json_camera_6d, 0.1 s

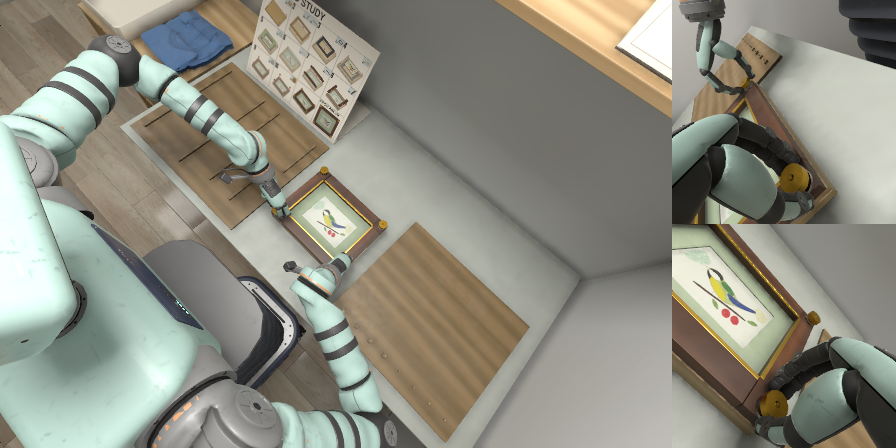R 2 120 831, -7 35 93, 72 -63 29, 25, tips 12 21 104, 21 57 105, 6 59 106. L -165 -42 877, -9 34 94, -70 -69 18, 25, tips 13 -21 105, 21 -58 106, 5 -59 106. Base. Camera 871, 8 -35 -93
{"right": {"position": [0.002, 0.120, 0.831], "rotation": [-0.694, -0.689, 0.208, 0.716, -0.633, 0.293], "gripper": 0.025, "thumb": [0.012, 0.021, 0.104], "index": [0.021, 0.057, 0.105], "middle": [0.006, 0.059, 0.106]}, "left": {"position": [-0.165, -0.042, 0.877], "rotation": [-0.707, 0.640, -0.302, -0.701, -0.690, 0.178], "gripper": 0.025, "thumb": [0.013, -0.021, 0.105], "index": [0.021, -0.058, 0.106], "middle": [0.005, -0.059, 0.106]}, "base": [0.000, 0.000, 0.000]}

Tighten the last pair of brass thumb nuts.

{"right": {"position": [0.002, 0.121, 0.830], "rotation": [-0.908, -0.411, 0.080, 0.412, -0.840, 0.353], "gripper": 0.026, "thumb": [0.013, 0.021, 0.105], "index": [0.021, 0.058, 0.105], "middle": [0.006, 0.059, 0.106]}, "left": {"position": [-0.165, -0.039, 0.875], "rotation": [-0.415, 0.838, -0.354, -0.905, -0.421, 0.066], "gripper": 0.027, "thumb": [0.013, -0.020, 0.105], "index": [0.021, -0.060, 0.106], "middle": [0.005, -0.060, 0.106]}, "base": [0.000, 0.000, 0.000]}
